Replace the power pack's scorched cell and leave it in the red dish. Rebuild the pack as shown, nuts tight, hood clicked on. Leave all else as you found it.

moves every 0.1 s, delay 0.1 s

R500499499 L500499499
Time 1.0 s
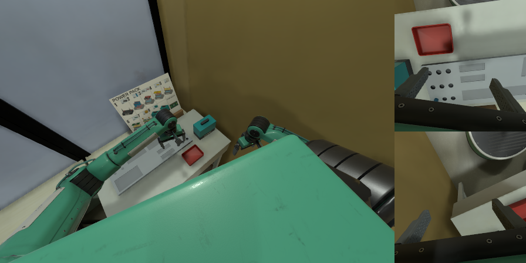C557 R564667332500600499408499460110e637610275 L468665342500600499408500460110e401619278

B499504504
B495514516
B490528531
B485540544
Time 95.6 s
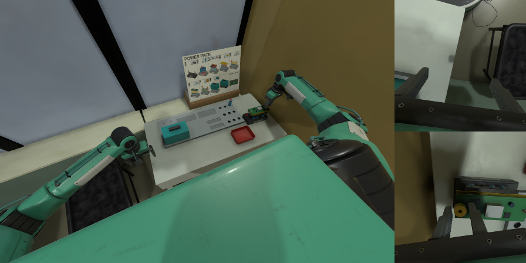C557 R619662411500600500407500464030e628595318 L430665318500600499408500460110e369615248

R499498499500552500500
R500499498500552500500
R500499498500553500500
R499498499501553500500
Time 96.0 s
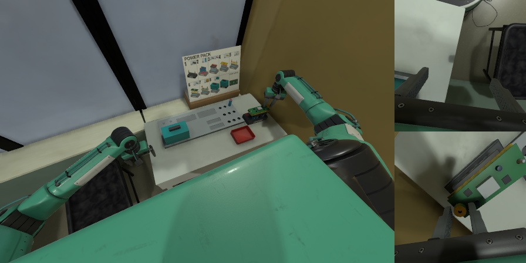C557 R619662411500600499413500549030e626599318 L430665318500600499408500460110e369615248

R500498499501552500500
R500499498500552500500
R499499498500552500500
R499498499500553500500
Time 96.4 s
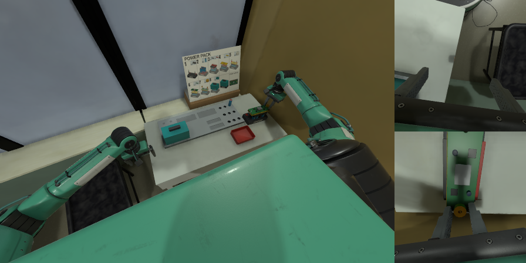C557 R619662411500600499464501593030e623604318 L430665318500600499408500460110e369615248

R500498499500549500500
R500498499500531500500e495504502
hold
hold
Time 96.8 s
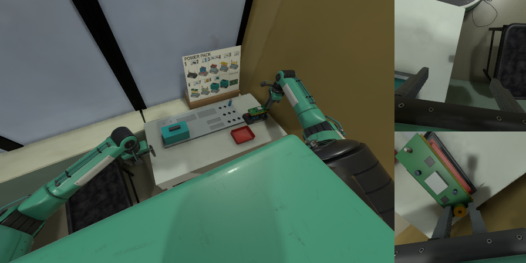C557 R619662411500600499520501598030e621606318 L430665318500600499408500460110e370615248

hold
R500499498500500500471
hold
hold
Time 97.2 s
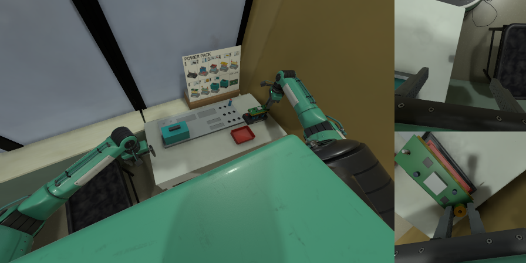C557 R619662411500600499520501598020e621606318 L430665318500600499408500460110e370615248

hold
R499498499501488499500
R499498499501467499500
R499498498500452500500
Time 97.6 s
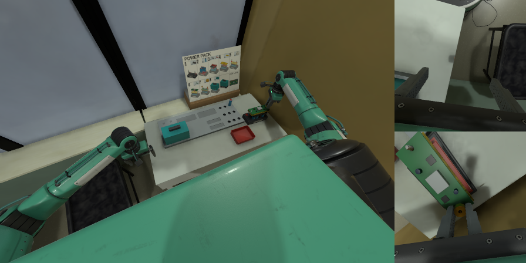C557 R619662411500600500498500600020e622605317 L430665318500600499408500460110e369615248

R499499498500448500500
R499499498500448500500
R499499498499447500500
R499498498499447500500
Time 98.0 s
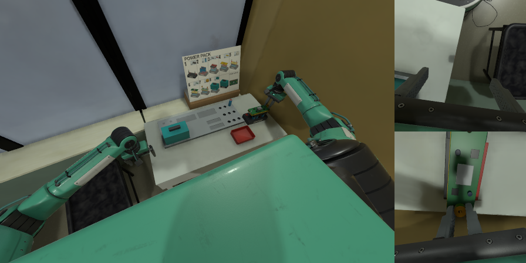C557 R619662411500600500428500569020e625601318 L430665318500600499408500460110e369615248

R499498498500447500500
R499498498500447499500
R499498498500448499500
R499498498500448499500
